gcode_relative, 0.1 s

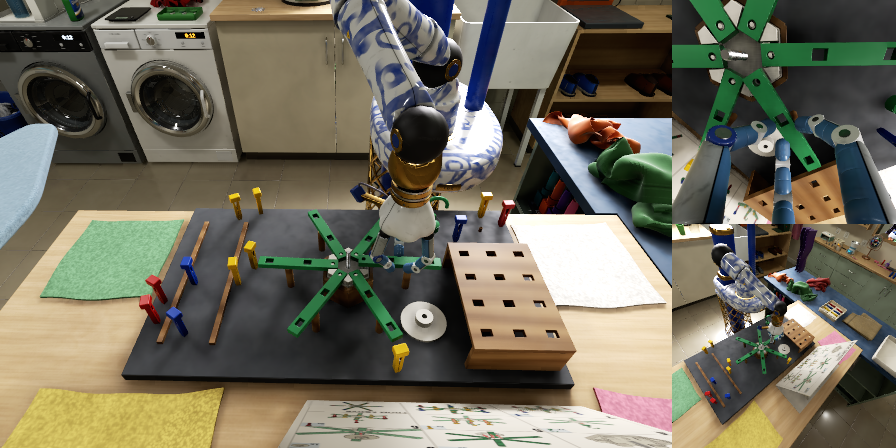R 519 -116 101, 0 0 -100, -46 89 0, 23, tips 0 -19 146, 20 11 146, -15 6 146. Base. Camera 965 -214 614, -73 -2 -69, -2 100 -1

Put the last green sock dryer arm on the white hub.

G91 G1 X-0.1 Y0.1 Z-1.2 A-0.1 B0.2 C-0.2 S7.8
